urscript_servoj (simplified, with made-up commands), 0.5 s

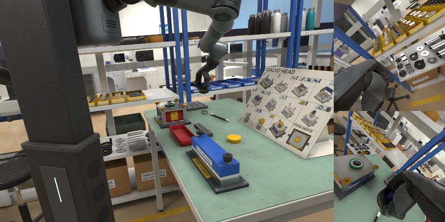R joints 16 75 -38 99 94 -39 -35, 528 -363 173, -1 0 -100, 70 72 -1, 45, tips 16 15 123, 26 76 124, 6 77 125, -13 42 57. L joints -39 49 -23 121 -19 -59 96, 301 375 88, 0 -1 -100, -71 -70 1, 12, tips 16 -32 123, 25 -61 124, 6 -61 125, -13 -40 67. Torso joints 860. Base. Camera -589 -522 377, 91 31 -28, 30 -95 -8
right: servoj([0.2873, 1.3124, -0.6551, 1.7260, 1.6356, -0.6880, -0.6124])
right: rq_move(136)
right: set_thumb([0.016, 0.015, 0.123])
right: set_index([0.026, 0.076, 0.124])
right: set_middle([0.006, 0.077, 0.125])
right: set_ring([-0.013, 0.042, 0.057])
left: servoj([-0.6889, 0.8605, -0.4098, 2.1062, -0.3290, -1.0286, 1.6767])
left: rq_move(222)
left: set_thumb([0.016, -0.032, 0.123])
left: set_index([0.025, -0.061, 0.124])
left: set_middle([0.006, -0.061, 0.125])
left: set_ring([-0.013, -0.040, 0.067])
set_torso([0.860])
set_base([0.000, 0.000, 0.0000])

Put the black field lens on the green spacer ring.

right: servoj([0.4390, 1.1420, -0.6656, 1.5989, 1.8002, -1.0865, -1.2073])
right: rq_move(175)
right: set_thumb([0.020, 0.048, 0.115])
right: set_index([0.025, 0.058, 0.121])
right: set_middle([0.006, 0.059, 0.119])
left: servoj([-0.6892, 0.8607, -0.4097, 2.1058, -0.3294, -1.0275, 1.6770])
left: set_middle([0.006, -0.061, 0.124])
set_base([0.000, 0.000, -0.0002])
